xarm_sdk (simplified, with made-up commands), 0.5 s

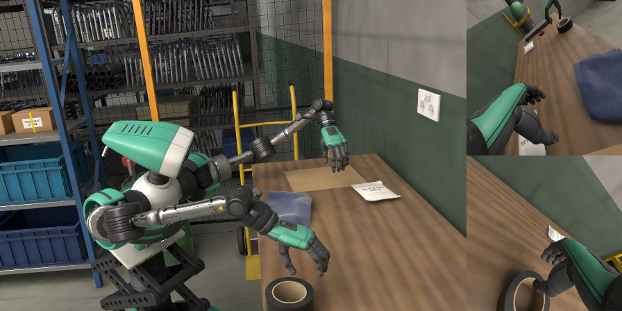R 796 -123 100, 16 5 -98, 85 50 17, 46, tips 15 16 125, 21 77 125, 4 77 125, -13 78 122, -27 80 109. L 587 433 135, -1 0 -100, -74 67 1, 77, tips 15 -1 124, 21 -93 126, 4 -93 125, -13 -93 121, -27 -94 107. Camera 1200 -800 642, -62 72 -31, 77 63 -10
right.set_servo_cartesian([796.3, -122.7, 99.9, 170.3, 2.1, 119.9])
right.set_gripper_position(406)
right.move_thumb(15.2, 16.3, 124.7)
right.move_index(21.1, 77.3, 125.4)
right.move_middle(4.2, 76.9, 125.3)
right.move_ring(-12.7, 78.2, 121.6)
right.move_little(-27.3, 80.3, 109.1)
left.set_servo_cartesian([586.6, 433.4, 134.9, 179.5, -0.2, -132.2])
left.set_gripper_position(679)
left.move_thumb(14.9, -0.9, 124.4)
left.move_index(20.8, -92.5, 125.5)
left.move_middle(3.7, -92.7, 125.2)
left.move_ring(-12.9, -93.4, 121.5)
left.move_little(-27.2, -94.3, 107.3)

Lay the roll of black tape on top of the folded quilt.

right.set_servo_cartesian([811.3, -145.4, 96.7, 174.7, 0.2, 112.7])
right.set_gripper_position(407)
right.move_thumb(15.3, 16.0, 124.7)
right.move_index(21.1, 77.5, 126.0)
right.move_middle(4.2, 76.9, 125.8)
right.move_ring(-12.7, 78.1, 121.6)
right.move_little(-27.3, 80.2, 109.1)
left.set_servo_cartesian([586.7, 433.6, 134.8, 179.6, -0.2, -132.2])
left.set_gripper_position(682)
left.move_thumb(14.3, -1.3, 124.4)
left.move_middle(3.8, -92.0, 125.3)
left.move_ring(-12.9, -93.6, 121.5)
left.move_little(-27.5, -93.6, 107.6)
